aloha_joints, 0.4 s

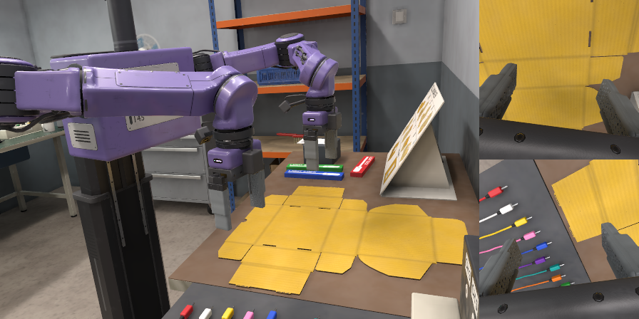R joints 100 44 76 101 -54 -98 86, 506 -168 161, 0 0 -100, 0 100 0, 94. L joints 102 44 74 102 -54 -97 85, 505 172 161, 0 0 -100, 0 100 0, 94. Torso joints 725. Base. Camera 915 -687 443, -59 76 -27, 80 59 -9
[1.780, 0.775, 1.292, 1.777, -0.935, -1.693, 1.485, 1.00, 1.754, 0.767, 1.322, 1.768, -0.940, -1.715, 1.500, 1.00, 0.725, 0.000, 0.000, 0.000]

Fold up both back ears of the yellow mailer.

[1.782, 0.770, 1.292, 1.773, -0.933, -1.695, 1.487, 1.00, 1.754, 0.772, 1.322, 1.771, -0.942, -1.713, 1.498, 1.00, 0.725, 0.000, 0.000, 0.160]
